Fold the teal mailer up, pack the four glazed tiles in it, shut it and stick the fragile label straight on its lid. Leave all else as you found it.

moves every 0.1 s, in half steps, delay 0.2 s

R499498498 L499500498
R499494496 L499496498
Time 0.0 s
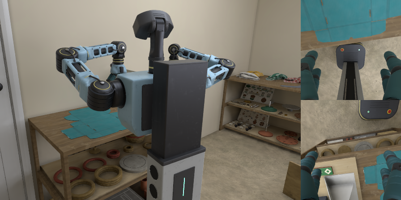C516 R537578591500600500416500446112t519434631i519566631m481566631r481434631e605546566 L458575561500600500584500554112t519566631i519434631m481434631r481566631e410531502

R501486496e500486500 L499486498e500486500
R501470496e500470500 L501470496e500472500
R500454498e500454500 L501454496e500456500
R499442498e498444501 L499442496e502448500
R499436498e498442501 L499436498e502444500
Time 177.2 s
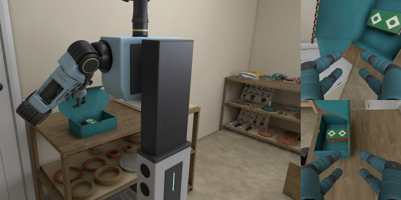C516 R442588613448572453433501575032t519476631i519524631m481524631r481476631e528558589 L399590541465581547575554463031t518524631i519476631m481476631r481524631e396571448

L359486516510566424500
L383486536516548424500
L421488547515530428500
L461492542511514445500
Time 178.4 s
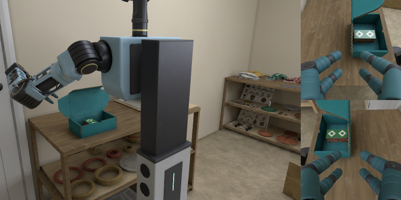C516 R442588613449572453433501575032t519476631i519524631m481524631r481476631e528558589 L370588548552572547567500426032t518524631i519476631m481476631r481524631e386558460

R456556444498498510500t500506500m500496501r500505500 L558556542507502496500t500496500m500505500
R459548455t500506500i500494500m500496501r500505500 L549548538507500496500t500496500i500504500m500505500r500495500
R473530473t500506500i500494500m500495500r500505500 L529530523t500496500i500504500m500505500r500495500
R489514485500500502500t500506500i500494500m500494500r500505500 Lt500496500m500505500r500495500
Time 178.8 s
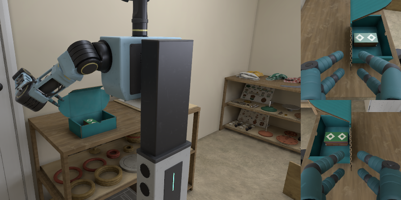C516 R436595606446569452433499574020t519482631i519518631m481520631r481481631e527561586 L377595553554569548566501425024t518520631i519480631m481481631r481519631e389561462

Rt500506500i500494500m500494500r500505500 Lt500496500i500504500m500505500r500495500
Rt500506500i500494500m500494500r500505500 Lt500496500i500504500m500505500r500495500
Rt500506500i500494500m500494500r500505500 L502500499t500496500m500505500r500495500
Rt500505500i500494500m500494500r500505500 L502500499t500496500i500504500m500505500r500495500
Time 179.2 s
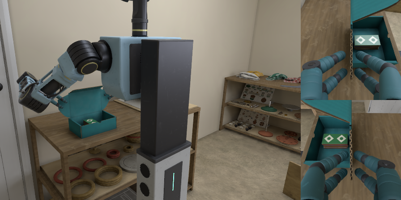C516 R433598604446568451432499574006t519489631i519512631m481514631r481486631e525563585 L379598556554568549566501425015t518515631i519484631m481486631r481514631e391563464

Rt500501500i500499500m500494500r500505500 Lt500496500i500504500m500505500r500495500
R500498498500502500500m500494500r500505500 L502498499500498500500t500496500m500505500r500495500
R503500497500514500500t500504498i500496498m500498499r500502499 L503498495500486500500t500496500i500504500m500505500r500499500
R506500493500528500500t500516493i500478489m500482490r500518491 L506500493500472500500t500496501i500504501m500500499r500501500
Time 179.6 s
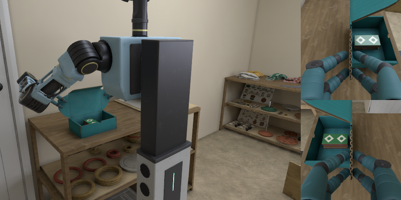C516 R433598604446568451432499574000t519493632i519509632m481509632r481491631e525563585 L379598556554568549566501425007t518511631i519488631m481491631r481509631e391563464

R509500488500546500500t500526484i500464475m500467476r500532477 L511500488500454500500t500497500m500500499
R512500482500560502500t500531478i500457463m500459464r500540466 L518500486500440500500t500501500i500504500
R516500475500570502500r500538467 L525500483502430499500t500493497i500509496m500513495r500489496
R517500471500578502500 L529500482502422499500t500482490i500526484m500531482r500472484
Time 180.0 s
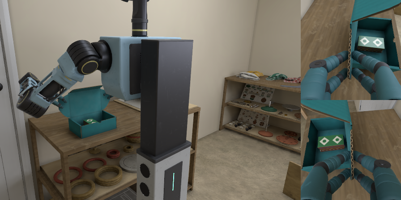C516 R434598603438569462447499585000t519494631i519507631m481507631r481494630e531566583 L380598555544569558579501439001t519508632i519491632m481490632r481509631e392566457

R514500466498582501500 L535500484502418499500t500472481i500537470m500543467r500461469
R509500461498586501500i500459464r500537469 L538500486502414499500t500470478i500538467m500544462r500462467e554538445
R503500460497588503500 L541500493502414499500t500470479r500463468
R499500461497588503500 L539498499502412499500t500471480
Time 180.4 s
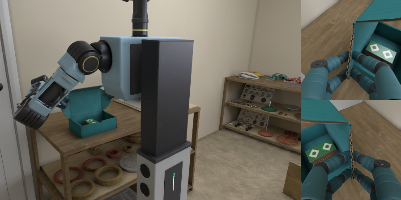C516 R436598599427568494490498599000t519494631i519506631m481507631r481495630e546570577 L384598553513568572598502480000t519507631i519494630m481492631r481504630e397571442

R492500463499588504500 L540498505502412499500m500543463r500464469
R488500464500586502500 L538498511504414499500
R483500467500582502500 L535498517504418499500
R479500468500576502500 L532498520504424499500m500544462
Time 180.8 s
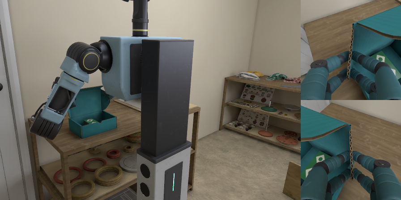C516 R435598593433568530540499592000t519494631i519506631m481507631r481495630e546579565 L390598552477568569595501530000t518506630i519494630m481492631r481504630e410581440

R478498472500564502500 L528496521502436499500
R477498476500552502500 L526496521502448500500
R480498481500536502500 L520496519502464500500
R483498486500522502500 L515496514502478500500
